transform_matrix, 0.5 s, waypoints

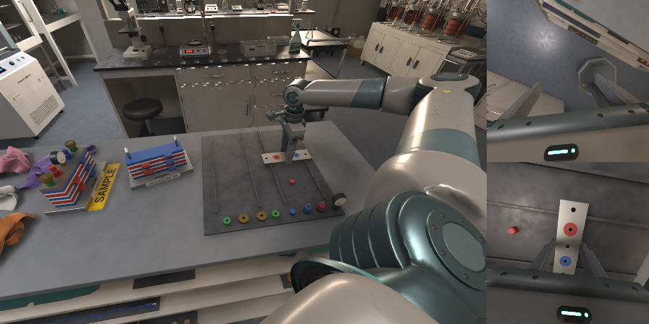R 460 -616 30, 0 0 -100, 82 -57 0, 56. L 385 377 381, -1 0 -100, 0 -100 0, 128. Base. Head -43 42. Camera 114 -58 578, 54 -51 -68, -69 -73 0
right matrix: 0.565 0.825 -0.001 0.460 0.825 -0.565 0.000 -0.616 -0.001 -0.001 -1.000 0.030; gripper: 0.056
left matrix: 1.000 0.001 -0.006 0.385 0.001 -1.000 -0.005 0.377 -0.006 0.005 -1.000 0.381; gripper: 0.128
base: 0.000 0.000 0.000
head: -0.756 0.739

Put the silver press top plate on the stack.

right matrix: 0.558 0.830 -0.002 0.465 0.830 -0.558 0.002 -0.610 0.000 -0.003 -1.000 0.061; gripper: 0.043
left matrix: 1.000 0.000 -0.002 0.385 0.000 -1.000 0.001 0.376 -0.002 -0.001 -1.000 0.381
base: 0.000 0.000 0.001
head: -0.754 0.739
